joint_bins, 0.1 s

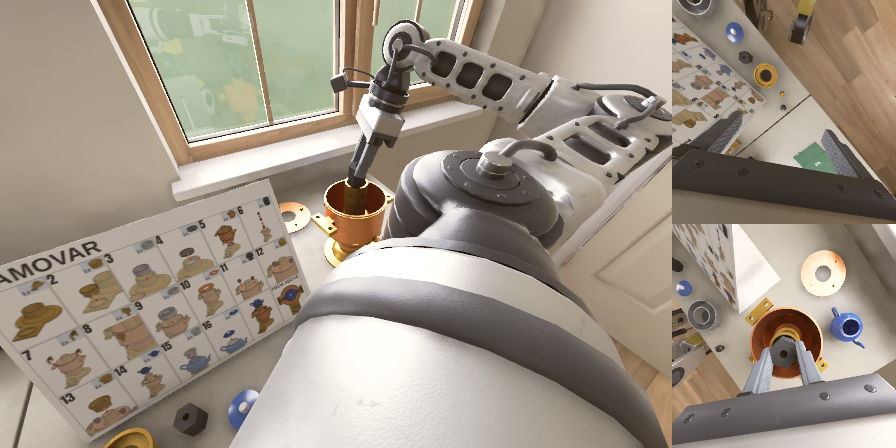R joints 95 126 -80 117 -75 90 -40, 219 -506 264, 25 15 -96, 54 -84 0, 32. L joints 106 34 -85 107 -73 99 -105, 390 103 320, 0 0 -100, 0 100 0, 110. Torso joints 400. Base. Head -66 43. Camera 74 -75 528, 30 -66 -69, -91 -41 0

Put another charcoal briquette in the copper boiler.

128 128 127 128 128 127 128 0 128 128 128 128 128 128 128 255 128 128 128 128 128 128
